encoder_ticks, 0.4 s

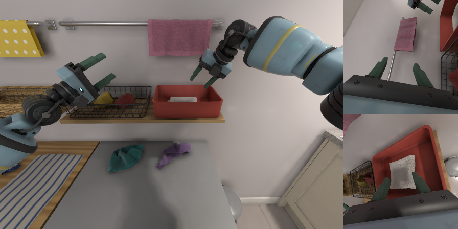R joints 128 16 -99 44 -62 68 33, 701 -119 452, 44 42 -79, 1 -89 -46, 61. L joints 74 52 -41 105 -104 5 73, 601 215 527, 69 -61 38, 48 -1 -88, 69. Torso joints 485. Base. Head 0 30. Camera 146 0 613, 87 0 -50, 0 -100 0
3509,2235,921,2543,1337,2824,2419,61,2895,2644,1585,3242,867,2102,2876,69,485,0,0,2048,2048,2390

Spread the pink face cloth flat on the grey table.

3504,2276,935,2597,1339,2774,2435,61,2908,2627,1576,3226,870,2105,2866,69,485,0,0,2048,2048,2391
